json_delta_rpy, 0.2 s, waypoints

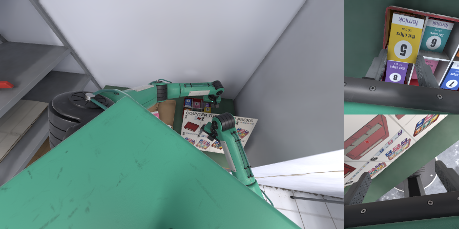R 423 23 1010, 0 0 -100, 0 -100 0, 110. L 678 161 927, 1 0 -100, -52 85 0, 48. Base. Camera 108 45 1657, 40 33 -85, 64 -77 0

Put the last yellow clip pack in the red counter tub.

{"right": {"position": {"x": 0.2, "y": 0.1, "z": -0.3}, "rotation": {"roll": 0.0, "pitch": -0.1, "yaw": 0.0}}, "left": {"position": {"x": -3.1, "y": -2.6, "z": -36.0}, "rotation": {"roll": 0.0, "pitch": -0.1, "yaw": -0.1}, "grip": 0.55}, "base": {"forward": 0.0, "left": 0.2, "turn_left": 0.0}}
